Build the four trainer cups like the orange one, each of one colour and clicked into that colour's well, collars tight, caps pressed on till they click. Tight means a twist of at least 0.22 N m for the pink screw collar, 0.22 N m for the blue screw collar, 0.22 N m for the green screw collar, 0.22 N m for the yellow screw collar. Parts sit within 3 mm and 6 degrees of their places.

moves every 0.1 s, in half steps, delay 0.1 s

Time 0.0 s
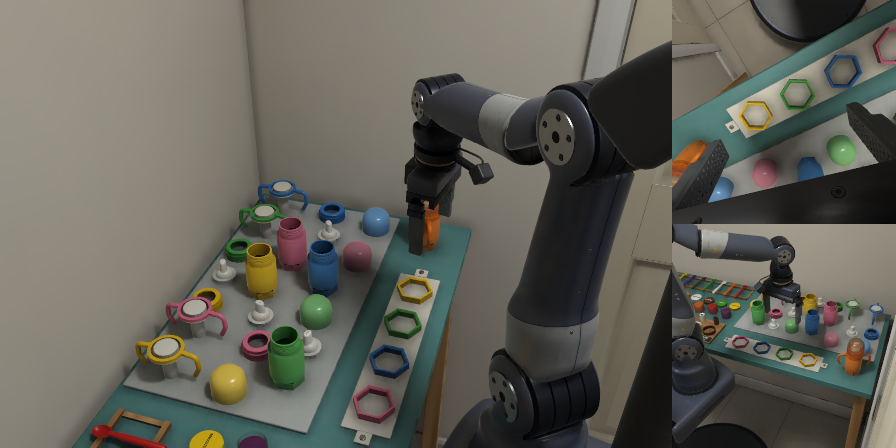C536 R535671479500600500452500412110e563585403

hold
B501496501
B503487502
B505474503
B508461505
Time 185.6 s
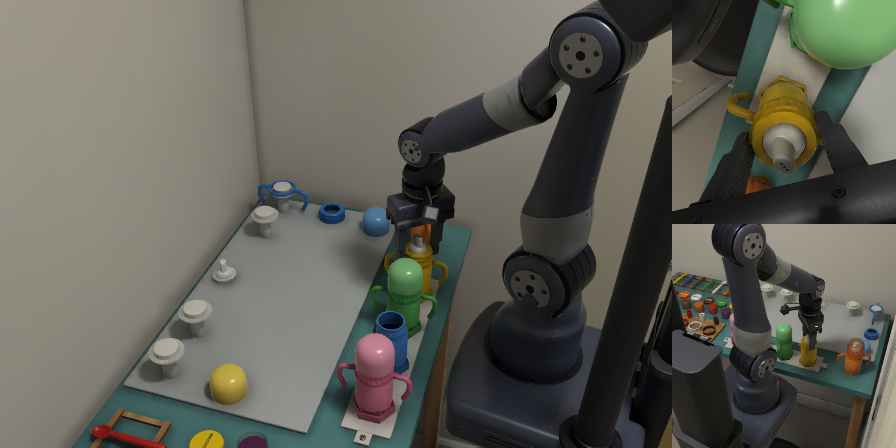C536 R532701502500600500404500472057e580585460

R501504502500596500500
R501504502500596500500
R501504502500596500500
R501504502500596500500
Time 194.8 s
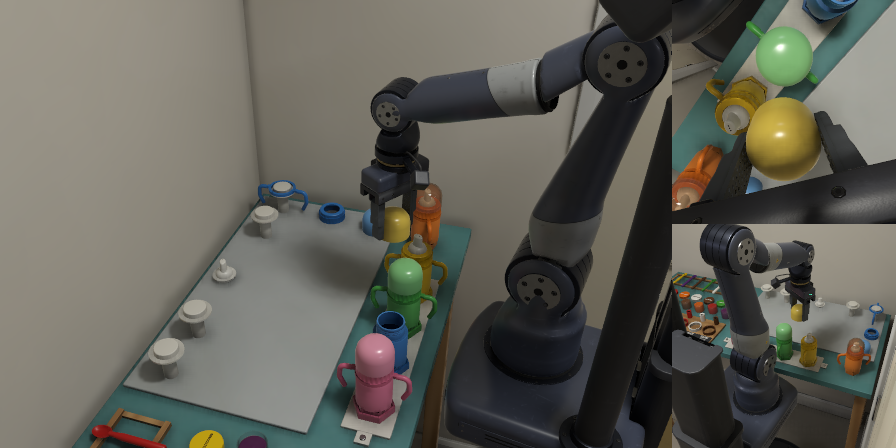C536 R522679494500600499424499436056e589586454

R543532536502482499500
R522534520502488499500
R509526509502492499500
R502514504
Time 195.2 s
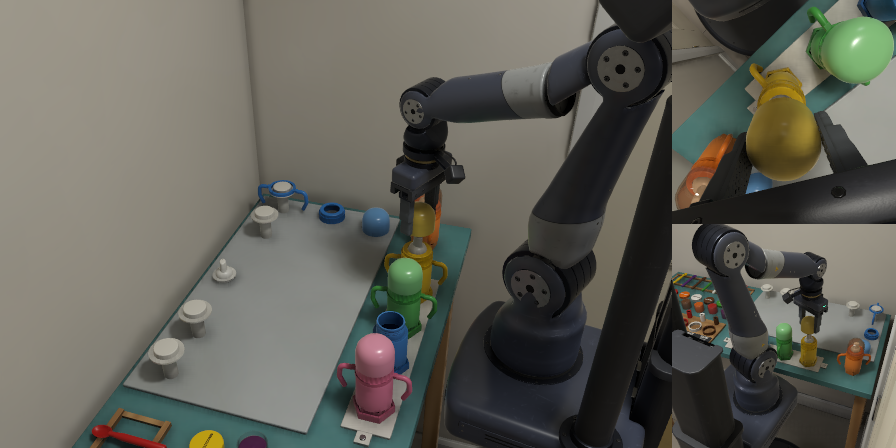C536 R532685502499600500434500425056e589586452

hold
hold
hold
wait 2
R498502501
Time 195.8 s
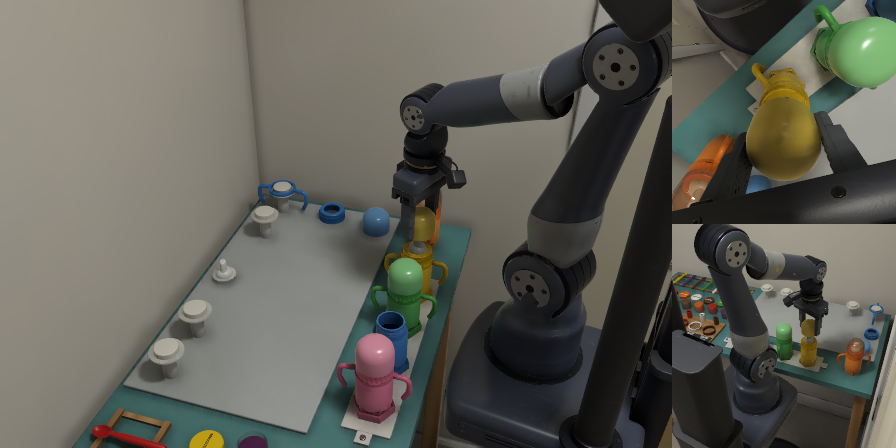C536 R532686502500600500435500424056e588586452

hold
hold
hold
R500520500
R500540500
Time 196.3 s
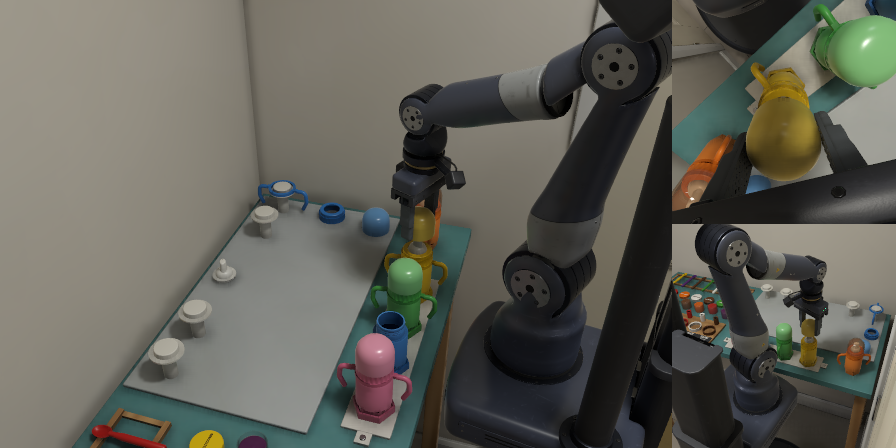C536 R532686502500600500435500424056e588586453

R500544500
R500536500
R500524500
R500516500
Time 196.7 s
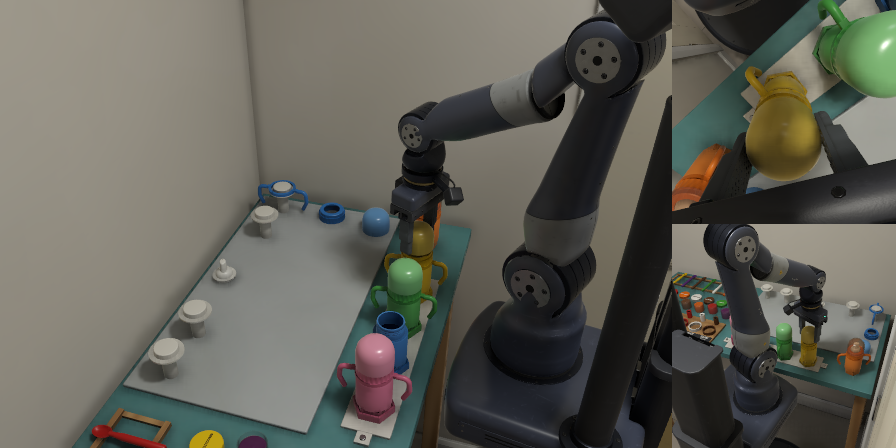C536 R532695502500600500435500424056e583585457

hold
R501502502
hold
hold
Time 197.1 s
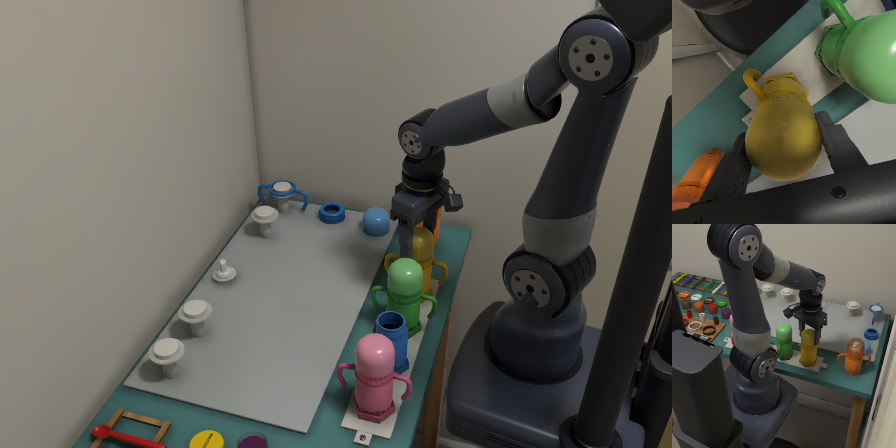C536 R532697502500600500435500424057e582585458

R500500500500500500509
hold
hold
hold
R500496500
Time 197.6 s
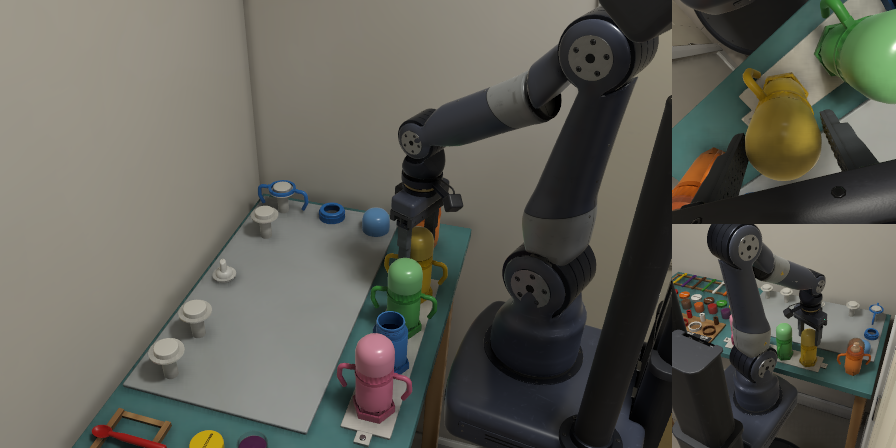C536 R532697502500600500435500424066e582585458

R500474500
R501452502
R501448502
R500458500
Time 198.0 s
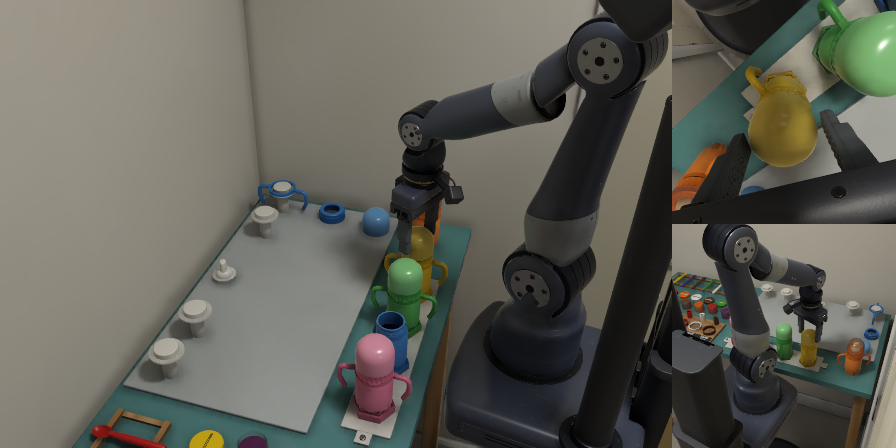C536 R532692502500600500435500424066e585586455

R500476500
hold
hold
R500500500500500500460
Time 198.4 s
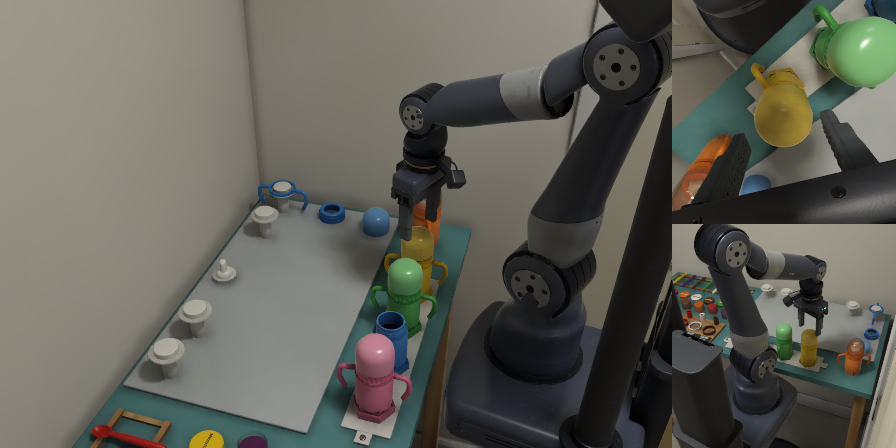C536 R532686502500600500435500424066e588586452

R500500500500500500460
R500500500500498500460
R501500502500500500464
hold
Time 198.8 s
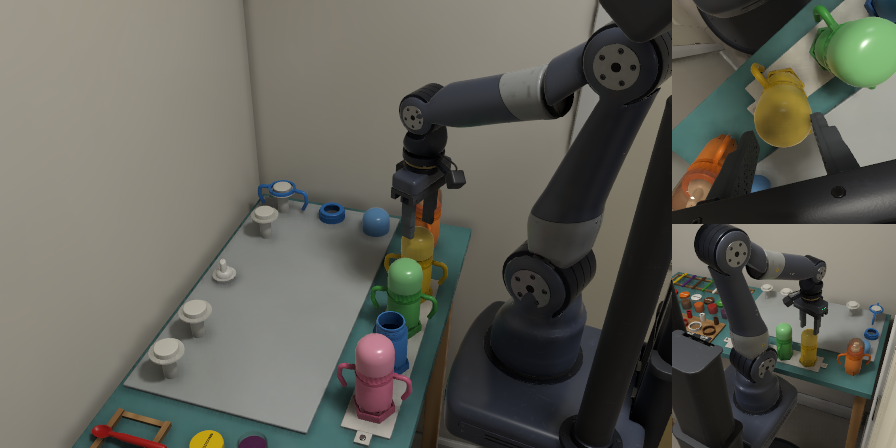C536 R532686502500600500435500424045e588586452

hold
R500500500
hold
R500502500
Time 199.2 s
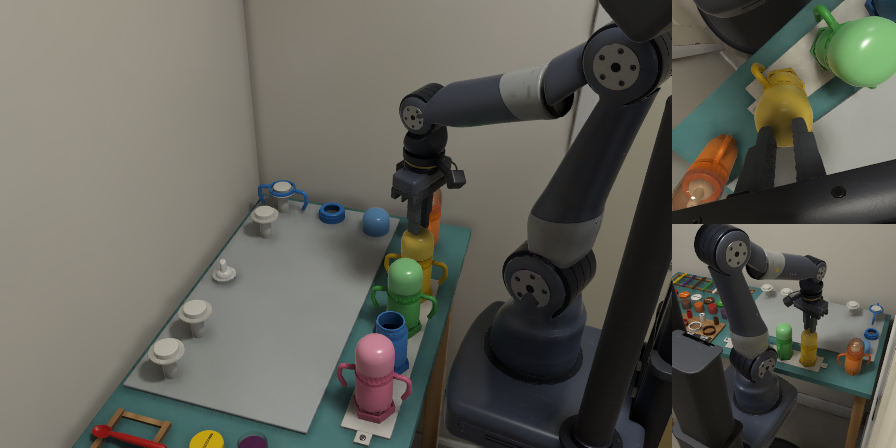C536 R532686502500600500435500424018e588586452

R500508500
R500516500
R500520500
R502522499
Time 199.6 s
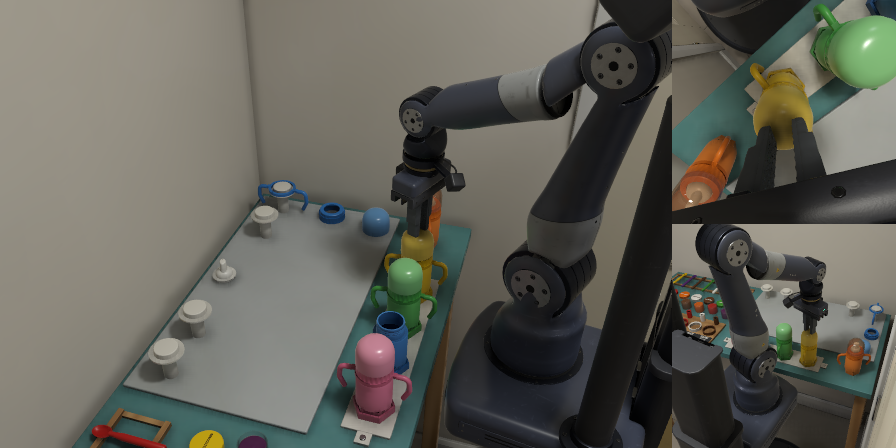C536 R532687502500600501435500424018e588586453

R502522499
R500522500
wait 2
R500498500
R497476504497498499504
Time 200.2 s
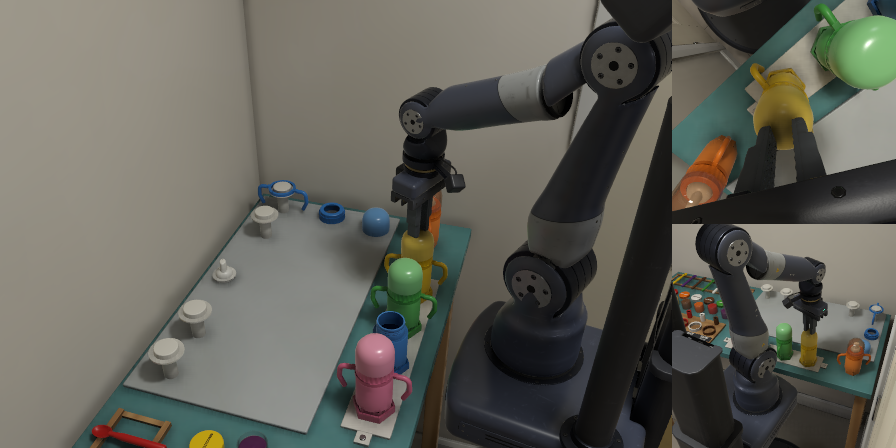C536 R532687502500600501435501424018e588586453

R483460519498496501500
R466462537500492500540
R448486556500490500540
R433510569500488500540
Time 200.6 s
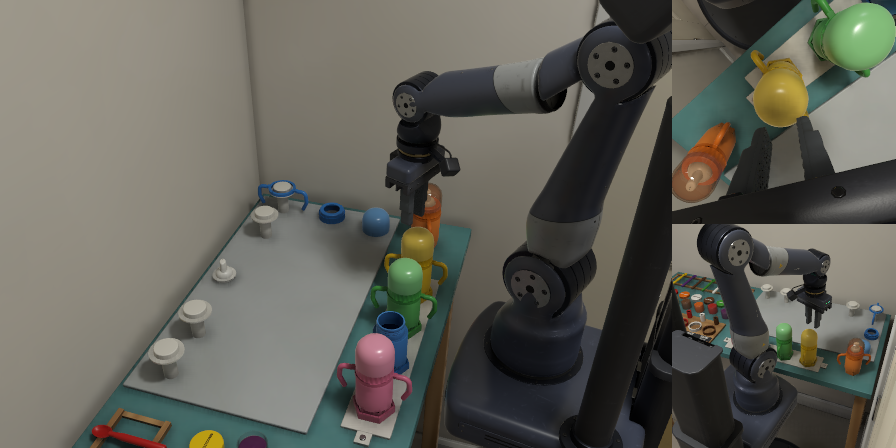C536 R528681506500600500437500422030e586586455

R427524574500488500533
R426528577501488502500
R426528577501488502500
R428528576501488502500
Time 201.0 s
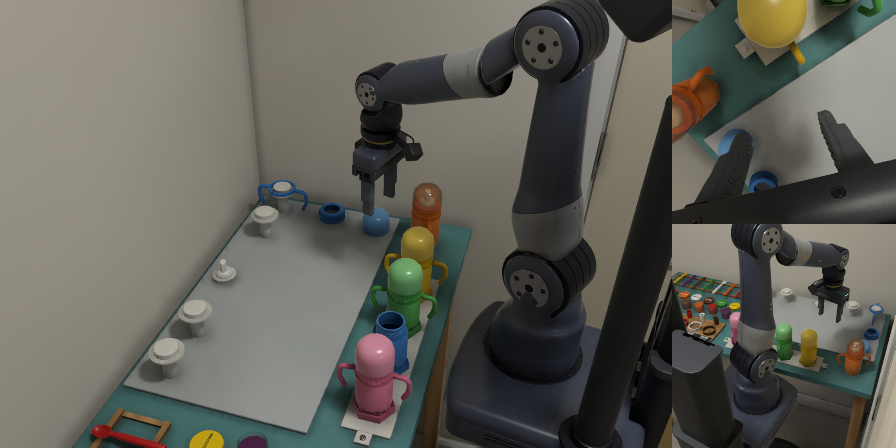C536 R513685521500600500444500417066e568587470

R428528576501488502500
R429526575501488502500
R428528576500488500500
R429526573502488499500
